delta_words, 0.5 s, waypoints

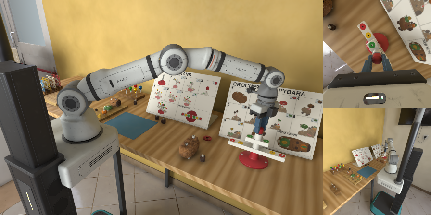R 406 470 784, -1 100 0, 88 0 48, 27. Base. Camera 631, 0 43 91, 100 1 0

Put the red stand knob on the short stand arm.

R right 1 down 3 near 1 tipnear 1 cw 64 close 3 B500500500
